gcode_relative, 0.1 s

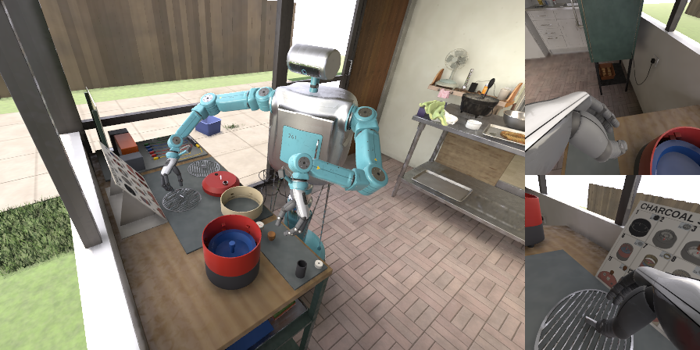R 504 -466 84, 3 43 -90, 100 -8 0, 38, tips 15 20 125, 21 73 126, 4 73 125. L 598 153 222, 46 -40 -79, -20 -92 34, 25, tips 15 -27 124, 21 -67 126, 4 -67 125. Base. Camera 1184 386 832, -73 -41 -55, -51 86 5

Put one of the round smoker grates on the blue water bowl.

T1 G91 G1 X-0.3 Y-2.0 Z-1.4 A0.0 B0.0 C0.0 S38.0
T2 G91 G1 X0.0 Y0.0 Z0.0 A0.0 B0.0 C0.0 S25.7
